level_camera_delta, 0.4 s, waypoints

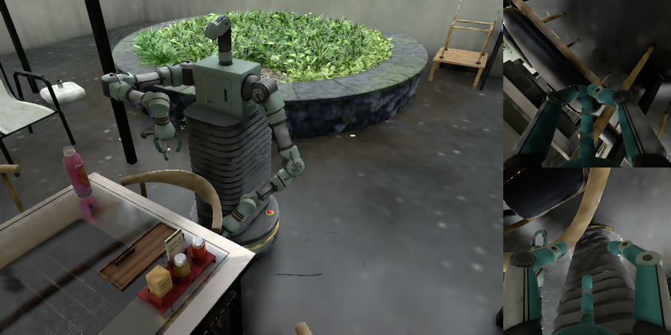R -380 815 1288, 1 100 0, -3 0 100, 70, tips 0 -43 146, 38 21 147, -38 22 147. L -179 1196 1103, -66 65 -39, 56 76 33, 0, tips 0 8 146, 5 -3 147, -9 -5 145. Base. Camera 1660, 0 57 82, 100 1 0

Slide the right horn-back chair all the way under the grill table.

done
